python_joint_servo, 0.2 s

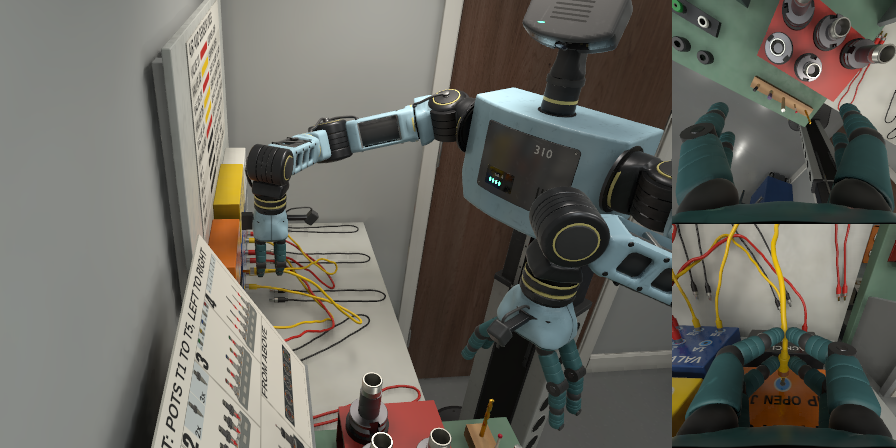R joints 66 41 -60 86 70 -102 -26, 540 -239 1071, 2 -1 -100, 45 89 0, 1, tips 19 -7 130, 19 10 130, -19 11 130, -19 -12 130. L joints 80 56 -63 102 -91 109 -46, 471 270 1175, 0 0 -100, 0 -100 0, 112, tips 19 66 131, 19 -66 131, -19 -66 131, -19 66 131. Torso joints 824. Base. Camera 952 484 1646, -54 -68 -49, -80 60 5
right.servo_j([1.159, 0.720, -1.040, 1.496, 1.219, -1.773, -0.454])
right.gripper.move(0.001)
right.move_thumb(0.019, -0.007, 0.130)
right.move_index(0.019, 0.010, 0.130)
right.move_middle(-0.019, 0.011, 0.130)
right.move_ring(-0.019, -0.012, 0.130)
left.servo_j([1.402, 0.984, -1.101, 1.782, -1.596, 1.910, -0.799])
left.gripper.move(0.112)
left.move_thumb(0.019, 0.066, 0.131)
left.move_index(0.019, -0.066, 0.131)
left.move_middle(-0.019, -0.066, 0.131)
left.move_ring(-0.019, 0.066, 0.131)
torso.move(0.824)
base.move(0.000, 0.000, 0.000)

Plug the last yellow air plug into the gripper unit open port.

right.servo_j([1.164, 0.711, -1.042, 1.464, 1.213, -1.767, -0.474])
right.gripper.move(0.000)
right.move_thumb(0.019, 0.006, 0.124)
right.move_index(0.019, -0.009, 0.119)
right.move_middle(-0.019, -0.009, 0.120)
right.move_ring(-0.019, 0.009, 0.119)
